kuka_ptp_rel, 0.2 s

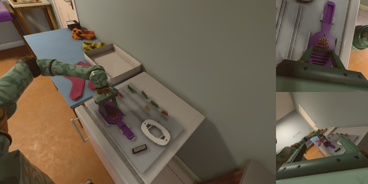R joints 21 56 20 128 -70 70 -29, 384 -195 335, 31 95 -5, 87 -30 -39, 110. L joints 75 74 -73 112 -105 83 -70, 430 320 32, 6 -42 -90, -99 -17 1, 57. Torso joints 277. Camera 300 -51 613, 42 53 -74, 84 -54 10

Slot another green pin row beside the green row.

L: PTP_REL {A1 0.84, A2 0.73, A3 0.73, A4 -0.02, A5 0.51, A6 1.69, A7 -1.10}
